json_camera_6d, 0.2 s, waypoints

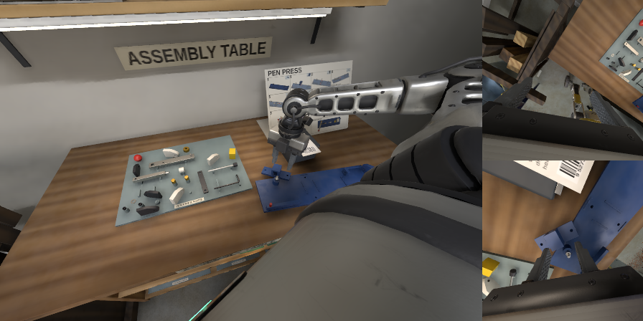R 141 8 551, 0 74 67, 79 42 -45, 46. L -530 57 78, 0 67 74, 79 -46 41, 110. Base. Head -38 48. Camera 1347, 0 -67 -74
{"right": {"position": [0.141, 0.008, 0.551], "rotation": [0.614, -0.531, 0.584, 0.789, 0.415, -0.452], "gripper": 0.046}, "left": {"position": [-0.530, 0.057, 0.078], "rotation": [-0.617, -0.585, 0.526, 0.787, -0.458, 0.413], "gripper": 0.110}, "base": [0.000, 0.000, 0.000], "head": [-0.665, 0.837]}

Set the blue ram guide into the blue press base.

{"right": {"position": [0.136, 0.003, 0.563], "rotation": [0.506, -0.558, 0.657, 0.862, 0.316, -0.396], "gripper": 0.046}, "left": {"position": [-0.529, 0.057, 0.078], "rotation": [-0.617, -0.585, 0.527, 0.787, -0.458, 0.413], "gripper": 0.110}, "base": [0.000, 0.000, 0.000], "head": [-0.659, 0.837]}
